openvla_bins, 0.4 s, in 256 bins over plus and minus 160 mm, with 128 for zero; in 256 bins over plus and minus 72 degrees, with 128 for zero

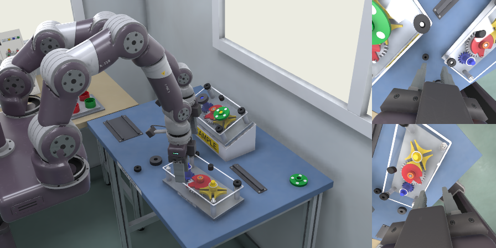R -13 147 1399, 6 84 54, -19 54 -82, 42. L 17 35 1589, 15 86 49, -37 51 -78, 38. Base. Camera 998, -4 -84 -54

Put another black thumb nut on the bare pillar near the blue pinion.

95 128 127 125 79 96 113 131 137 151 125 73 90 104 128 128 128
